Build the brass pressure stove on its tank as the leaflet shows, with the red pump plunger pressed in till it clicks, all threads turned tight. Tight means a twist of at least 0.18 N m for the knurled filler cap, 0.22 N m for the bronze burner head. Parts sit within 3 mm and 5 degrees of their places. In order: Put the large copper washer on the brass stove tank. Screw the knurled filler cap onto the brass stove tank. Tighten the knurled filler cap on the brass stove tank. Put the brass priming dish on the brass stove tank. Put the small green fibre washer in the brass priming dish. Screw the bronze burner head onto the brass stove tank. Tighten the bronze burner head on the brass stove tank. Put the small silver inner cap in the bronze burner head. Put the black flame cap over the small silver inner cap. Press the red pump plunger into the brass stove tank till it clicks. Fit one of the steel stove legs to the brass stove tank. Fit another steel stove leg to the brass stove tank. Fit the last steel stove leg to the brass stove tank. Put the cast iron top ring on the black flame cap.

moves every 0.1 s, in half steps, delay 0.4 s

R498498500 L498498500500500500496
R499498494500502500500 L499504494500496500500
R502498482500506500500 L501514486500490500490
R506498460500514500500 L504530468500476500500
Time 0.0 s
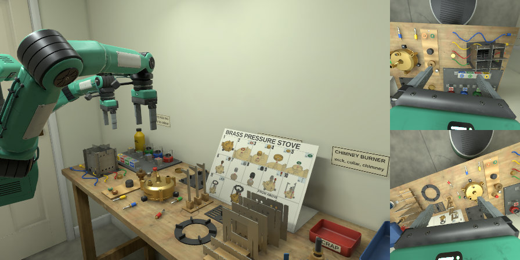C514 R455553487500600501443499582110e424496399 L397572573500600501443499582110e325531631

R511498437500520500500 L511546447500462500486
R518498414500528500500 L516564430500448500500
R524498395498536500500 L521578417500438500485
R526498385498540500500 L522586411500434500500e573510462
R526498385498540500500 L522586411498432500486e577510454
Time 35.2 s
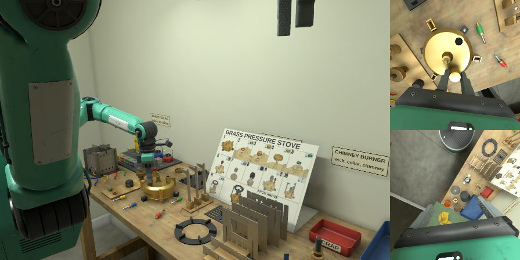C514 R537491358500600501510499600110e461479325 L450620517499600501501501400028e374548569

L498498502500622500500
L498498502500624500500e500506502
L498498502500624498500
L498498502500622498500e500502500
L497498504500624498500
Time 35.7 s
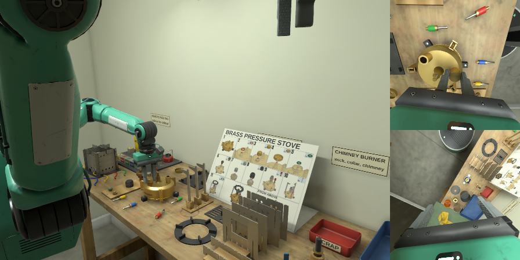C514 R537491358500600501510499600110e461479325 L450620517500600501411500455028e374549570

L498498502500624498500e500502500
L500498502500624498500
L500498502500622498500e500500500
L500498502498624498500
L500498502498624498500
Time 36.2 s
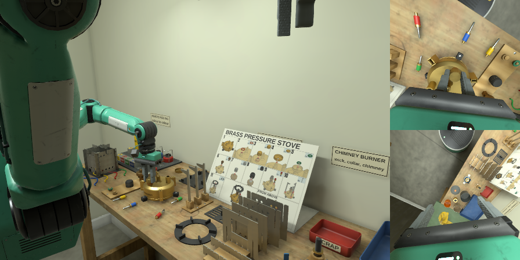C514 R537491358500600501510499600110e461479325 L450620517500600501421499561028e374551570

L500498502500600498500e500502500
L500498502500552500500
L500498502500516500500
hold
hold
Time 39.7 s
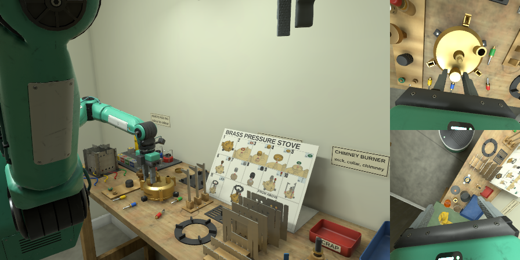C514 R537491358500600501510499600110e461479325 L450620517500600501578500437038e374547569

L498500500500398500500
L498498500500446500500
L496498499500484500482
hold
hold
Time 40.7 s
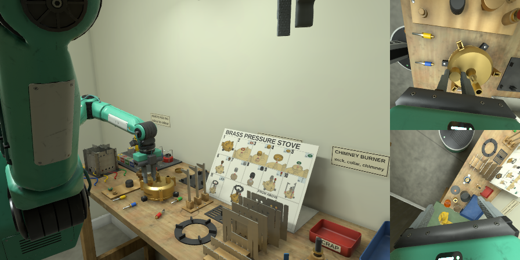C514 R537491358500600501510499600110e461479325 L450620517500600500578500563028e374545569

L498500500500624500500e502502500
L498500500500622498500
L498500500500622498500
L498500500500624498500e500506502
L498500500500624498500
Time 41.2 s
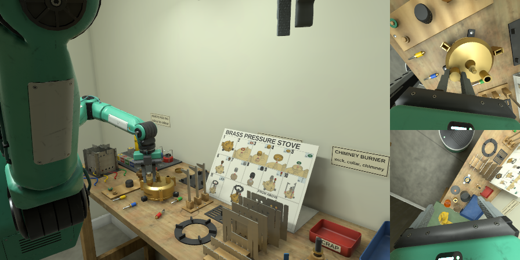C514 R537491358500600501510499600110e461479325 L450620517500600500600500501028e374547569

L498500500500624498500
L498498500498622498500e496502501
L498498502498622500500
L498498502500624500500
L498498502500622498500e500506500
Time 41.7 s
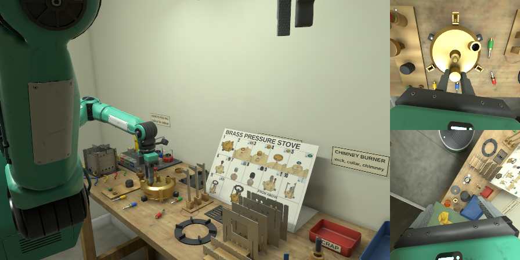C514 R537491358500600501510499600110e461479325 L450620517500600501545501410028e374548569

L498498502500624498500
L498498502500622498500
L498498502500622500500e502502500
L498498502500624498500
L498498502500624498500
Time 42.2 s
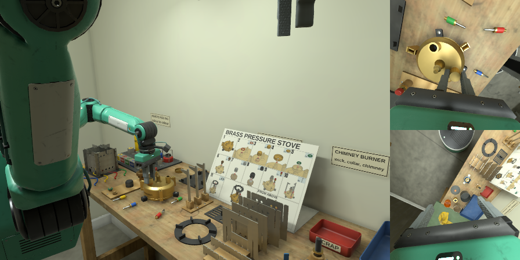C514 R537491358500600501510499600110e461479325 L450620517500600500439500421028e374549570

L498498502500624498500e500500500
L498498502500622498500
L498498502500624498500
L498498502500624498500e500502500
L498498502500624498500
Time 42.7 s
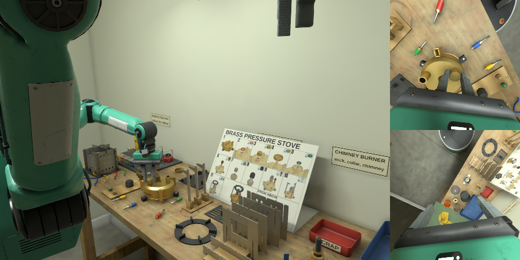C514 R537491358500600501510499600110e461479325 L450620517500600500402500521028e374551570

L498498502500624498500
L498498502500624498500e500504500
L498498502500600498500
L498498502500552500500
L498498502500516500500
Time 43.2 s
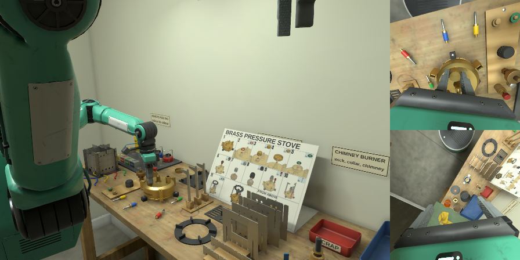C514 R537491358500600501510499600110e461479325 L450620517500600500476500597028e374551570

hold
hold
L498498502500500500510
L498498502500500500509
hold
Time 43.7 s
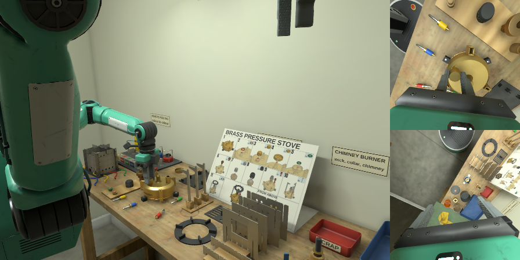C514 R537491358500600501510499600110e461479325 L450620517500600500543500590028e374552570

hold
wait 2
L498498498500478500500
L498498498500436500500
L498500498500404500500e504498499
L498500500500390500500
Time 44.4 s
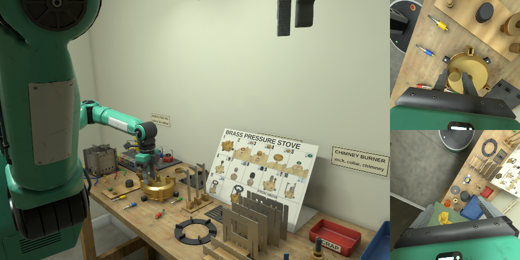C514 R537491358500600501510499600110e461479325 L450620518500600500543500590037e374552570

L498498500500388500500e502494498
L498498500500388500500
L498498500500390500500
L498500500500388500500e500494500
L498500500500390500500
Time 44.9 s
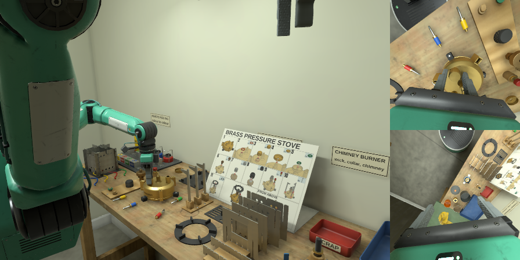C514 R537491358500600501510499600110e461479325 L450620517500600500484500599037e374551570

L496498499500388500500
L498498500500388500500
L498498500500388500500e504496499
L498498500498388500500
L498498500498388500500e500492498
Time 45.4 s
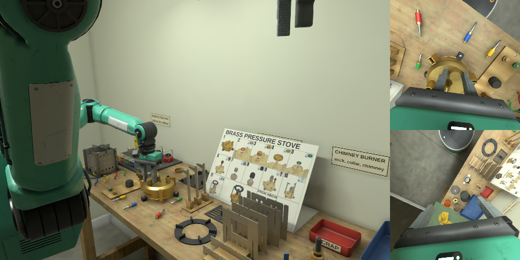C514 R537491358500600501510499600110e461480325 L450620517500600501408500539037e374550570

L498500500500410500500
L498498500500452500500
L496498499500486500483
hold
hold
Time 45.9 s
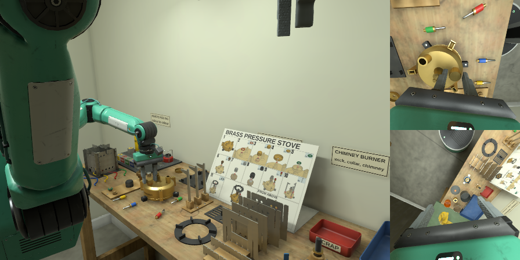C514 R537491358500600501510499600110e461479325 L450620517500600500419500442037e374550570

hold
L498498500500518500500
L498500500500552500500
L498500500500580500490
L498500500500592498500e504502499
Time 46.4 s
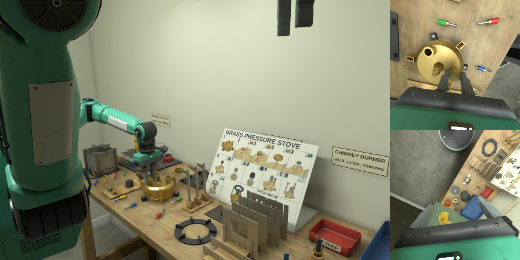C514 R537491358500600501510499600110e461479325 L450620517500600500433500426028e374549570

L498500500500594498500
L498500500500592498500
L498500500500582498500
L498500500500562498500e502500498
L498500500500546498500
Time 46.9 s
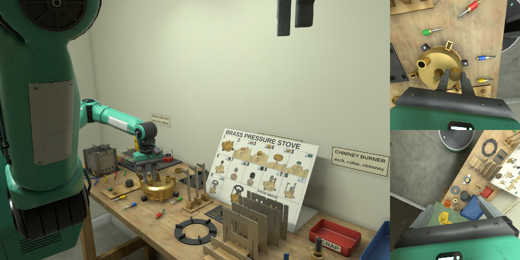C514 R537491358500600501510499600110e461479325 L450620517500600500406500467028e374550570

L498498500500540498500
L498498500500538498500
L498498500500538498500
L498498500498538498500
L498498500498538498500
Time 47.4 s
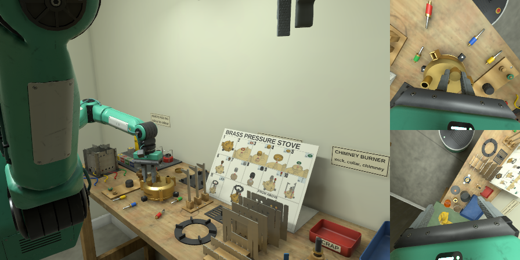C514 R537491358500600501510499600110e461479325 L450620517499600501405499531027e374550570

L498498500498538498500
L498498500500538498500e500498500
L498498500500500500500
hold
hold
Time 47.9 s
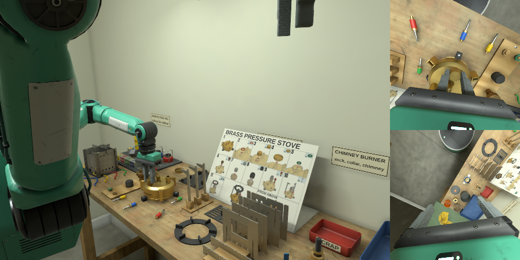C514 R537491358500600501510499600110e461479325 L450620517499600501421499562027e374551570

hold
hold
L498498500500498500510
hold
hold
hold
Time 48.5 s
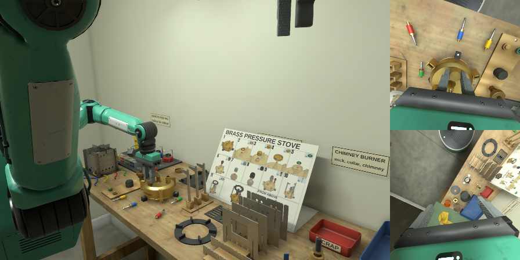C514 R537491358500600501510499600110e461479325 L450620517500600500426499567028e374551570

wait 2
L496488499
L498474500
L499452504
L502438513500502500503
L511438535500504500500
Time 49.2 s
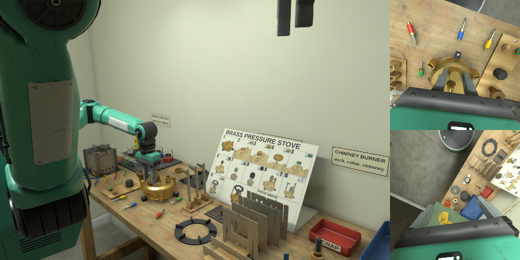C514 R537491358500600501510499600110e461479325 L450620517500600500425499567038e374551570

L524450562500506500506
L533474588500508500500
L538496604500510500504
L541508610500510498500e502506500
L543512611500510498504
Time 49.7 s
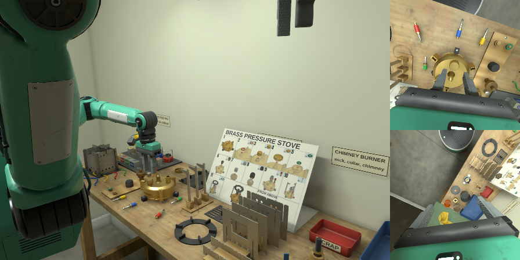C514 R537491358500600501510499600110e461479325 L451608521500600500426499568041e372547570

L543510611500510498500
L543512611502510498505
L542512613502510498500
L543516611502512498503
L538526602502510498500
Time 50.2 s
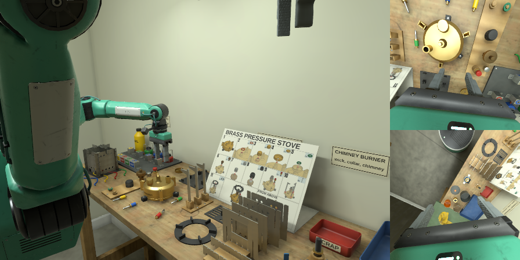C514 R537491358500600501510499600110e461479325 L461606547500600500432500574053e371548570

L535538589502508498500
L527552569500506498500e542522492
L519560549500506498500
L510566531
L507562518502502500503
